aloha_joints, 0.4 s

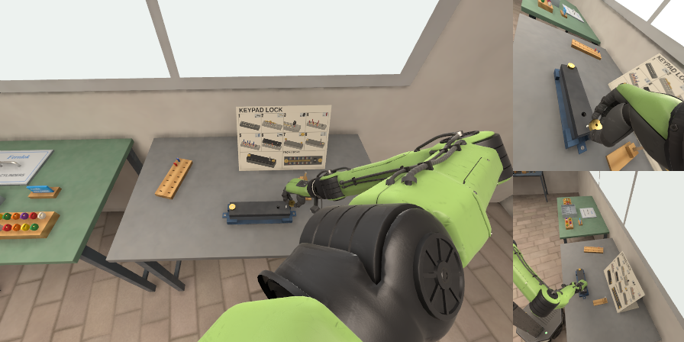R joints -53 73 103 -12 72, 287 -442 124, 1 0 -100, 100 3 1, 16, tips 15 32 124, 24 64 125, 6 61 125, -11 43 56. Torso joints 927. Base. Head -46 52. Camera 96 -55 826, 44 -45 -78, -72 -70 0
[-0.929, 1.278, 1.803, -0.210, 1.252, 0.17, 0.015, 0.032, 0.124, 0.024, 0.064, 0.125, 0.006, 0.061, 0.125, -0.011, 0.043, 0.056, 0.927, 0.000, 0.000, 0.000, -0.799, 0.900]

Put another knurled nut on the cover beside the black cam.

[-0.933, 1.285, 1.804, -0.211, 1.257, 0.01, 0.016, 0.045, 0.120, 0.023, 0.057, 0.123, 0.006, 0.056, 0.123, -0.011, 0.043, 0.056, 0.926, 0.023, 0.000, 0.005, -0.798, 0.900]
